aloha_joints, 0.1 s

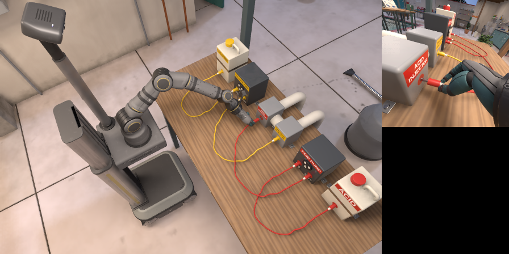R joints -6 48 -32 83 146 -25 -52, 613 -252 916, 54 -8 -84, -14 -99 0, 0, tips 10 31 104, 13 48 106, 6 37 55. Torso joints 538. Base. Camera 98 -773 2106, 16 48 -86, 88 -47 -10
[-0.107, 0.846, -0.554, 1.448, 2.552, -0.434, -0.913, 0.00, 0.010, 0.031, 0.104, 0.013, 0.048, 0.106, 0.006, 0.037, 0.055, 0.538, 0.000, 0.000, 0.000]

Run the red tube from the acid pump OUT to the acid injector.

[-0.085, 0.858, -0.520, 1.417, 2.526, -0.449, -0.896, 0.00, 0.014, 0.041, 0.102, 0.015, 0.037, 0.102, 0.005, 0.037, 0.055, 0.538, 0.000, 0.000, 0.000]
